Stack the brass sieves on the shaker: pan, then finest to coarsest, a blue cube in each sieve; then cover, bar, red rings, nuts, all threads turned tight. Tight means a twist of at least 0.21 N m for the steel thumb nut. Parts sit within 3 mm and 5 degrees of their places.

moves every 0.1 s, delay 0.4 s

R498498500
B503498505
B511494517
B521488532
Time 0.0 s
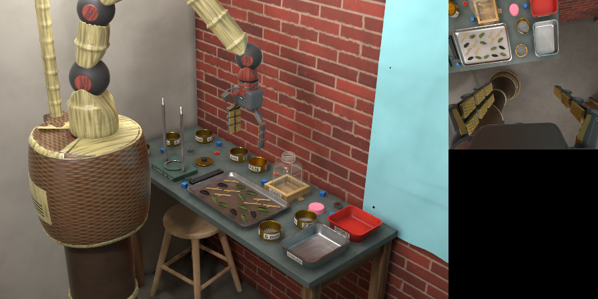C527 R516718702499600500557501418132e441576712

B528484543
B530483546
B527485540
B518490527
hold
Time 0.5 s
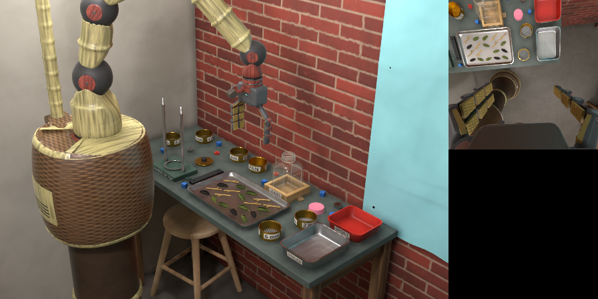C527 R524717713500600500563501422132e449576717

hold
hold
hold
hold
hold
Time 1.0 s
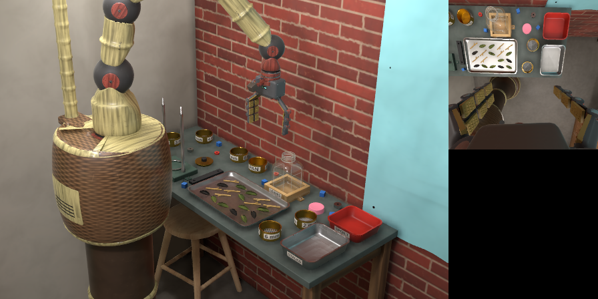C527 R533718725499600500569501427132e456575723

hold
hold
hold
R497501511500498500470
R499506525500495500500
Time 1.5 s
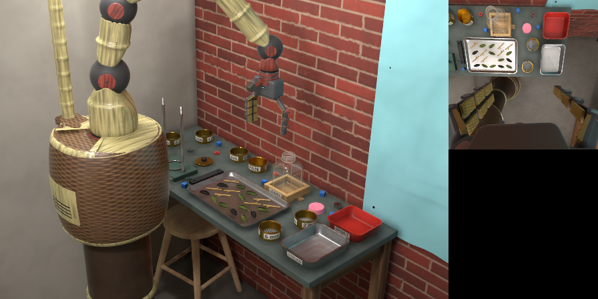C527 R533718725499600500569501427132e457576723

R501513545500491500500
R501516558500488499500
R499518567501487500500
R497518569501486500500
R497518568501486499500
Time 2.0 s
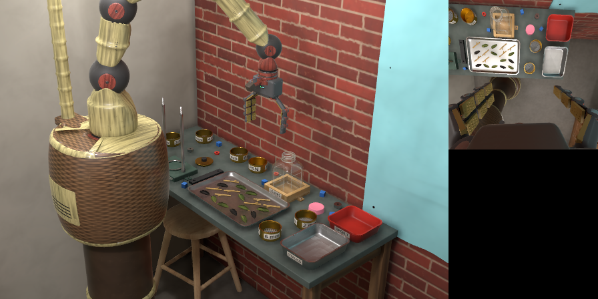C527 R533720734499600500573501432132e459577727

R498518568501486499500
R498518569502486499500
R498519570502485500500
R498519570502485500500
R499519569501486500500
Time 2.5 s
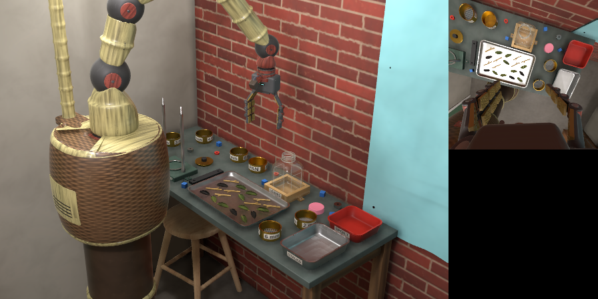C527 R533730768499600499587500451102e465584743

R499519569501486499500
R499519569501486499500
R499518569502486499500
R499518568502486500500
R499518566502486500500
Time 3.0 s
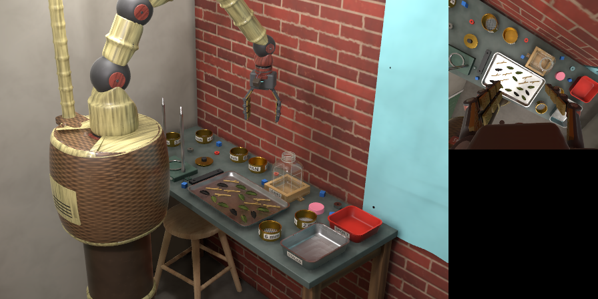C527 R533741803499600499596500474102e471596763

R500516561501487499500
R500512547501490499500
R500507531501493499500
R500502514
hold
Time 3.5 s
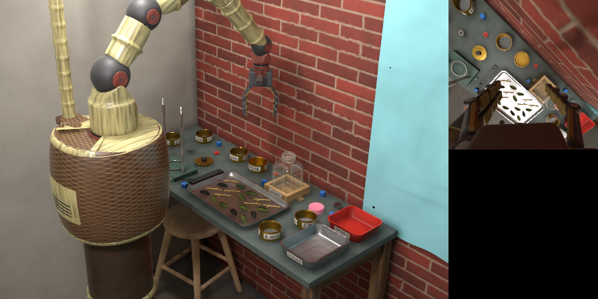C527 R532751836500600499600500497102e474611783

hold
R500498497501500500500
hold
R500499499
R500500499
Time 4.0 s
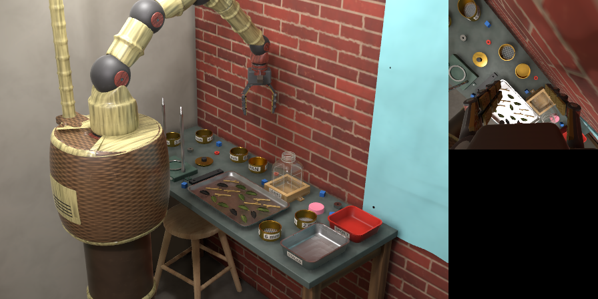C527 R532753845501600500600499503102e473616787

R500504499e504512503
R500510498e504518503
R500517498e504524503
R500521498e505528504
R500520499e504527504
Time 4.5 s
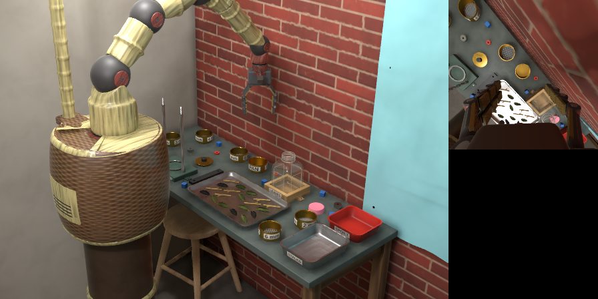C527 R532754845500600500600500503102e474616787

R500517498e504525503
R500514499e503523503
R499514498e503523502
R499515498e503524503
R500516498e503524503
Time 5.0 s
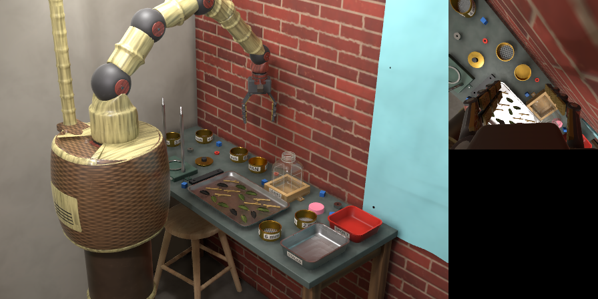C527 R532764845500600500600500503102e474626788

R500515499e504524503
R500514499e503523503
R499514498e503522502
R500513498e503522502
R500515498e503523503
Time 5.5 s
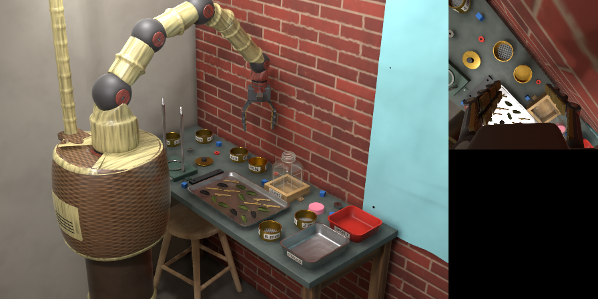C527 R532772845500600500600500503102e474633788

R500515499e503524502
R500516499e503525502
R500517499e503526502
R500516499e503525503
R499515498e503524502
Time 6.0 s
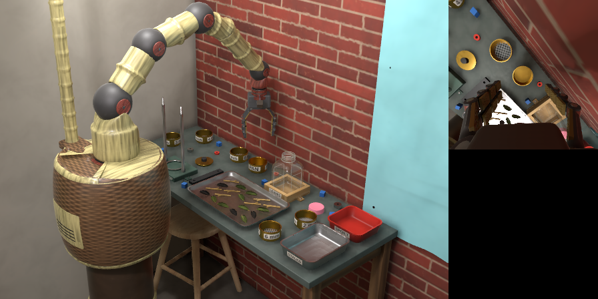C527 R532781845500600500600500503102e474643788

R500516499e503524502
R499517498e503525502
R500517499e503526503
R500516499e503525503
R500514499e503523502
